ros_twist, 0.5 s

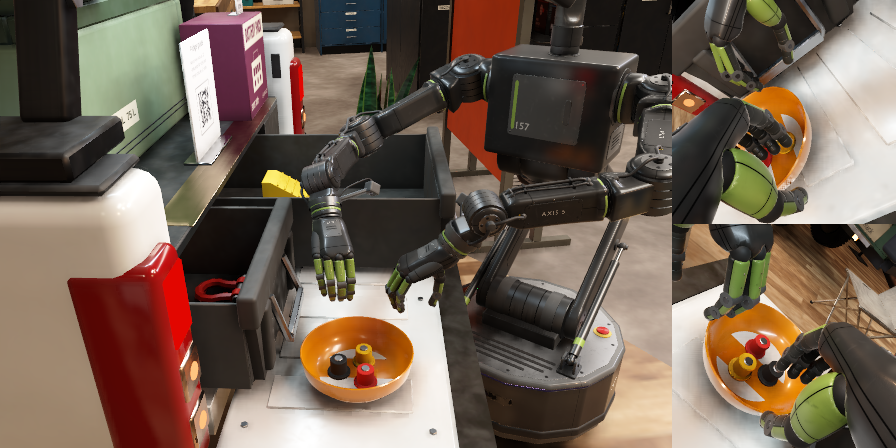R 648 -159 103, 8 12 -99, 66 73 14, 44, tips 15 17 124, 21 76 125, 4 76 125, -12 77 122, -27 79 109. L 591 -29 95, -2 -3 -100, -57 82 -1, 44, tips 15 -17 125, 21 -76 126, 4 -77 126, -12 -77 122, -28 -79 109. Camera 1388 430 721, -69 -56 -45, -62 78 -3

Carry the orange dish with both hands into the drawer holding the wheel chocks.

right_twist: {linear: {x: -0.011, y: 0.030, z: -0.061}, angular: {x: -0.30, y: 0.37, z: 0.04}}
right_gripper: {position: 0.044}
right_thumb: {thumb_x: 0.000, thumb_y: 0.000, thumb_z: 0.000}
right_index: {index_x: 0.000, index_y: 0.000, index_z: 0.000}
right_middle: {middle_x: 0.000, middle_y: 0.000, middle_z: 0.000}
right_ring: {ring_x: 0.000, ring_y: 0.000, ring_z: 0.000}
right_little: {little_x: 0.000, little_y: 0.000, little_z: 0.000}
left_twist: {linear: {x: 0.101, y: 0.040, z: -0.052}, angular: {x: 0.00, y: -0.08, z: 0.08}}
left_gripper: {position: 0.044}
left_thumb: {thumb_x: 0.000, thumb_y: 0.000, thumb_z: 0.000}
left_index: {index_x: 0.000, index_y: 0.000, index_z: 0.000}
left_middle: {middle_x: 0.000, middle_y: 0.000, middle_z: 0.000}
left_ring: {ring_x: 0.000, ring_y: 0.000, ring_z: 0.000}
left_little: {little_x: 0.000, little_y: 0.000, little_z: 0.000}
